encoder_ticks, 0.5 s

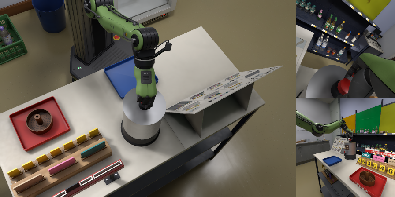R joints 46 27 67 -83 27, 652 -455 1113, -2 -4 -100, 74 -67 1, 23, tips 15 20 124, 15 74 125, 7 43 67, -10 41 60. Torso joints 863. Base. Camera 918 -890 2058, -24 41 -88, 76 64 9
2567,2357,2811,1109,2356,23,15,20,124,15,74,125,7,43,67,-10,41,60,863,0,0,2048

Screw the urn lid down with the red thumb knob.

2443,2347,2960,1263,1752,23,16,20,124,15,73,125,6,43,74,-10,41,66,863,0,0,2048
